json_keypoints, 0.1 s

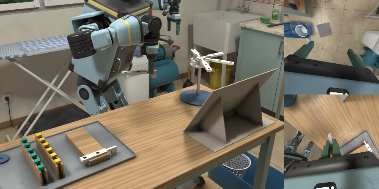R 370 -300 270, 2 0 -100, 52 -86 1, 9. L 162 539 239, 0 0 -100, -77 64 0, 110. Base. Camera 910 -1512 770, -39 82 -42, 90 43 0
{"right": {"points": [368.5, -300.0, 389.9, 362.9, -287.6, 269.8, 377.8, -312.2, 270.0]}, "left": {"points": [161.4, 538.8, 359.1, 111.8, 580.9, 239.1, 211.4, 497.3, 239.1]}, "base": [0.0, 0.0, 0.000]}

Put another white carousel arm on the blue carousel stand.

{"right": {"points": [382.3, -242.5, 413.9, 378.9, -232.5, 294.0, 387.2, -250.6, 293.9]}, "left": {"points": [161.5, 539.1, 358.5, 111.8, 580.9, 238.5, 211.4, 497.4, 238.6]}, "base": [0.0, -0.1, 0.000]}
